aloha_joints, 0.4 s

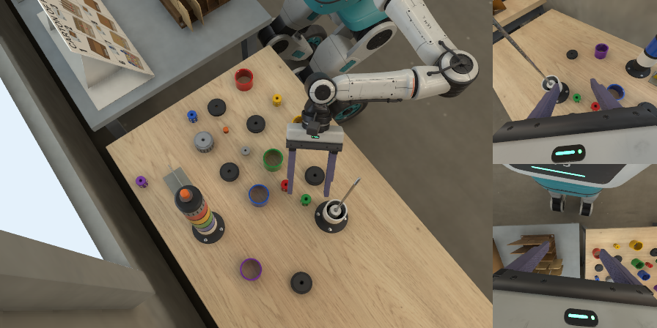R joints 128 4 -83 90 -51 98 -89, 300 53 298, 0 0 -100, 0 100 0, 128. L joints 106 96 -105 117 -135 86 83, 415 618 125, 35 61 -71, 87 -49 0, 78. Torso joints 201. Base. Camera 632 824 1132, -10 -31 -94, -91 41 -4
[1.857, 1.675, -1.830, 2.048, -2.363, 1.498, 1.445, 0.61, 2.242, 0.069, -1.442, 1.569, -0.895, 1.715, -1.546, 1.00, 0.201, 0.000, 0.000, 0.000]

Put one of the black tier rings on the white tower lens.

[1.777, 1.403, -1.841, 1.621, -2.329, 1.375, 1.479, 0.61, 2.241, 0.069, -1.442, 1.569, -0.894, 1.715, -1.546, 1.00, 0.201, 0.000, 0.000, 0.000]
